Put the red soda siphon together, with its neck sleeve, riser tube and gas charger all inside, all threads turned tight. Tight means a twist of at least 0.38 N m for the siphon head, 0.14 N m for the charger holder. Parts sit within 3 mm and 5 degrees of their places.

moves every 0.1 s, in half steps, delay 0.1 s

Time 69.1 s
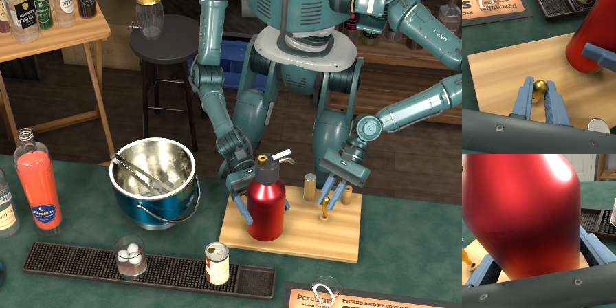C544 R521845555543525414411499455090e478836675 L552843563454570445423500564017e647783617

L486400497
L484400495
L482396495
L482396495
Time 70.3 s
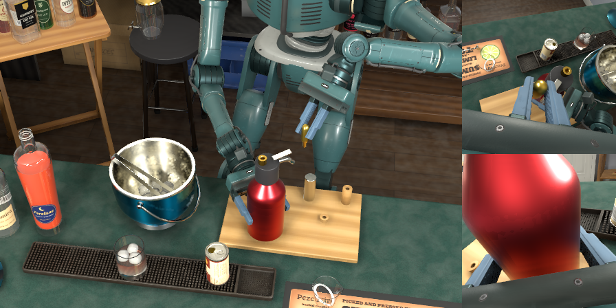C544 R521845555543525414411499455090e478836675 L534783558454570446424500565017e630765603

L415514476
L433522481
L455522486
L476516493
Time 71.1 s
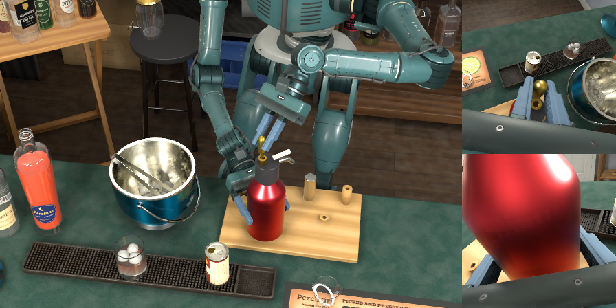C544 R521845555543525414411499455090e478836675 L512787552454570446424500565017e610765596

L500500502
L500502506
L503504510
L503504510
L501506510
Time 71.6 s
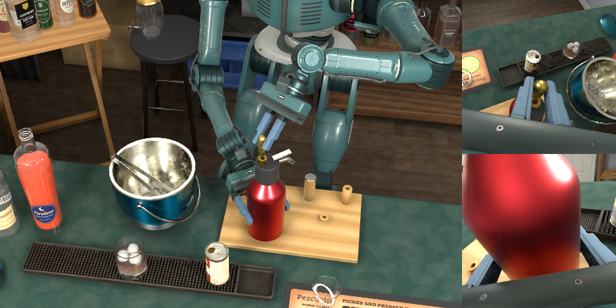C544 R521845555543525414411499455090e478836675 L512787553454570446424500565017e610765596

L500508508
L500508506
L500508504
L500510502
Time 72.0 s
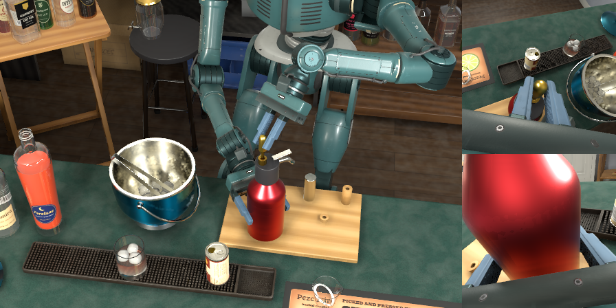C544 R521845555543525414411499455090e478836675 L512789555454570446424500565017e611766596

L500512500
L500512500
L500510500
L500512500
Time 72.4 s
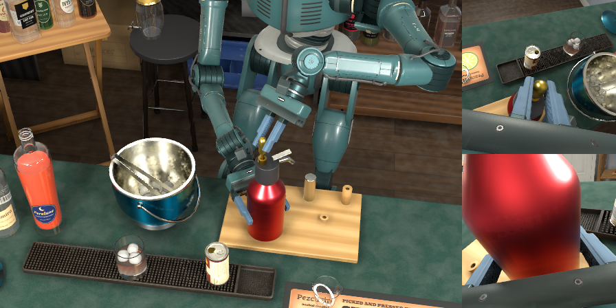C544 R521845555544526414411499455090e478836675 L512791555454570446424500565017e611767596

L500512500
L500512500
L500512500
L500500500
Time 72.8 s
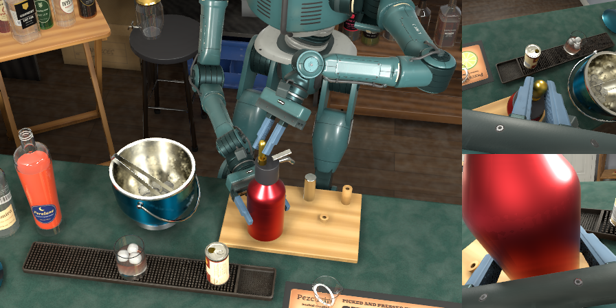C544 R521845555544525414411499455090e478836675 L512793555453570445424500565017e612768596

hold
hold
hold
hold
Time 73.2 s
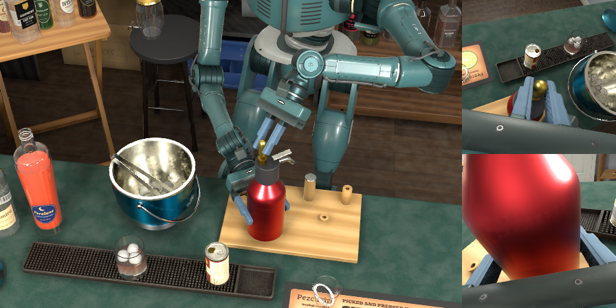C544 R521845555544525414411499455090e478836675 L513793555454570446424500565017e612768596

hold
L500500498500500500527
hold
L500500500
hold
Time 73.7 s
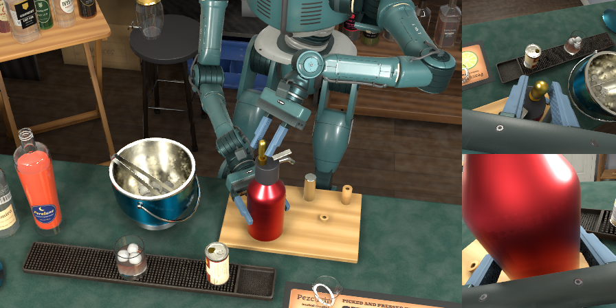C544 R521845555543525414411499455090e478836675 L512793555454570446424500565035e611768596

hold
hold
L500498500
L500482500
L502460502500498500500
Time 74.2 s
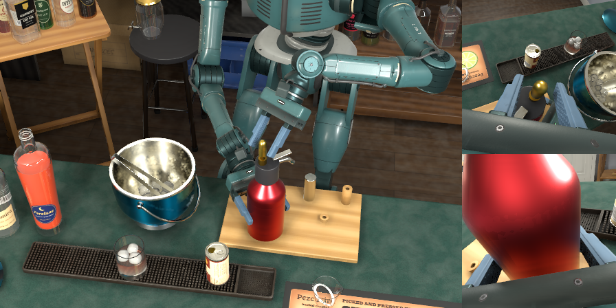C544 R521845555543525414411499455090e478836675 L513792555454570446424500565044e611768596

R500500500 L519442515506482496500
L538436534514464491500
L563460561519448489500
L586492584525434487500
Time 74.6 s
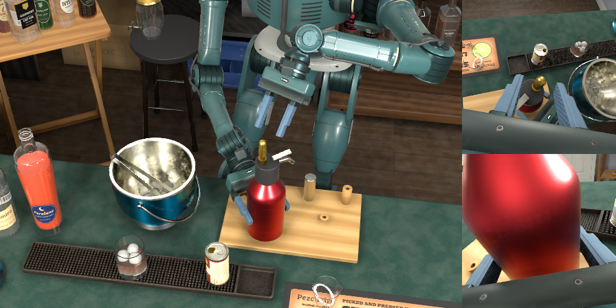C544 R521845555544525414411499455090e478836675 L521780563471577443411499545044e609759596

L595518593532422490500e498462506
L591536593536416494500e507442514
L576566578538412498500e511442515
L557598563540408504500e506476508
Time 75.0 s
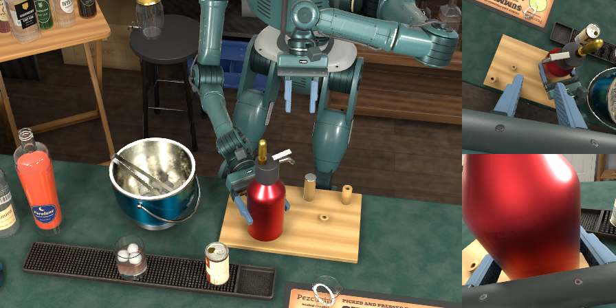C544 R521845555544525414411499455090e478836675 L539788582505590457401498485044e611748599

L532616540539410510500e504526494
L513624521533414516500e503560488
L504626508529418521500e514570491
L504622498523426523500e528572499
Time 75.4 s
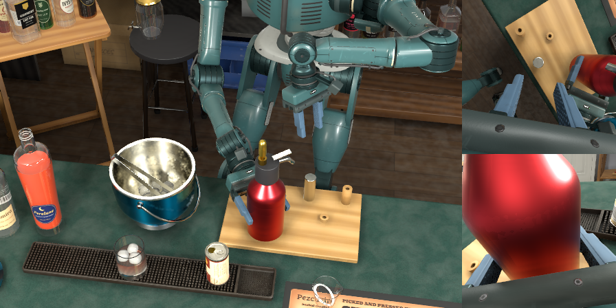C544 R521845555544525414411499455090e478836675 L543811588513598485426499433044e611754597

L507604486515440519500e532572502
L513586477511452515500
L511562479505470512500
L509540484502486506500
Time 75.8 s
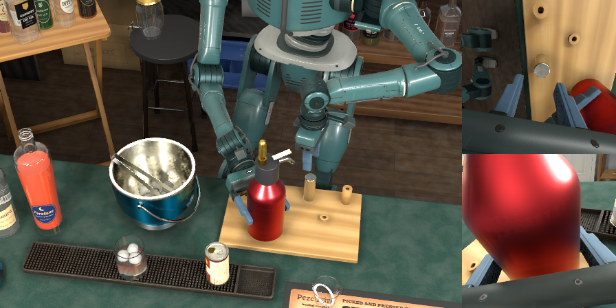C544 R521845555544526414411499455090e478835675 L546833585502600500461501408044e618769598

L504520492500494504500
hold
hold
hold
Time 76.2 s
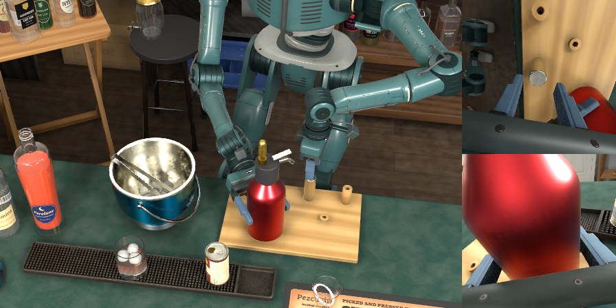C544 R521845555544525414411499455090e478835675 L546837583500600500465500406044e620772599

L498514500
L498530502
L496544504
L496552502
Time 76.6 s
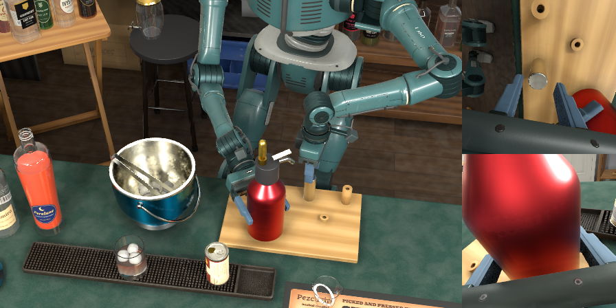C544 R521845555544525414411499455090e478835675 L546841583500600500465500406044e619774599

L496548502
L498542500
L500534500
L502526500
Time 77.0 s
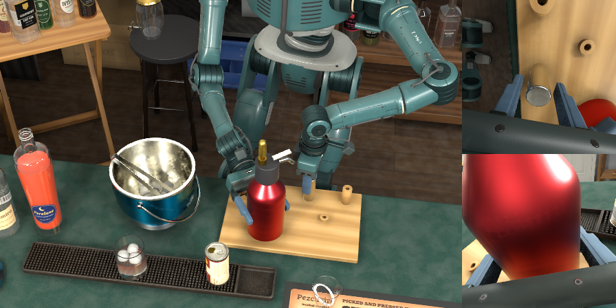C544 R521845555544525414411499455090e478835675 L545852584500600500465500406044e617779599

L500514502
hold
hold
hold
L500500498500500500460
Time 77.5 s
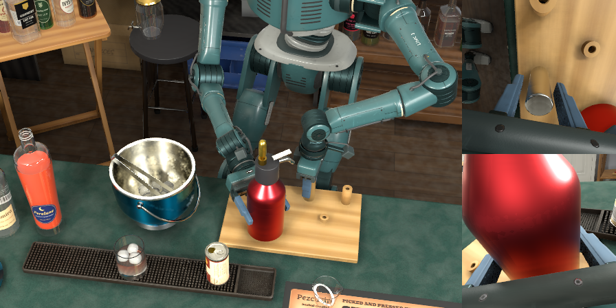C544 R521845555544525414411499455090e478835675 L545854584500600500465500406044e617780599

L500500498500500500460
L500500500500500500460
hold
hold
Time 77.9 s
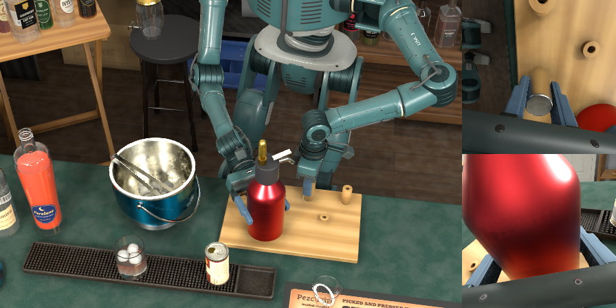C544 R521845555544525414411499455090e478835675 L545854584500600500465500406028e617780599

hold
L500488500
L500466500
L500438500500498500500e504464496
L500414500502494498500e510458497
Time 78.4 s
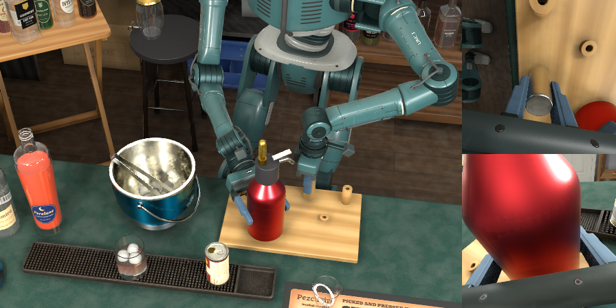C544 R521845555544525414411499455090e478835675 L545851584500600500465500406028e618779599

L500398500502490498500e510458499
L500392500500488500500e506454500
L500392500500486500500e504452502
L500392500500484500500
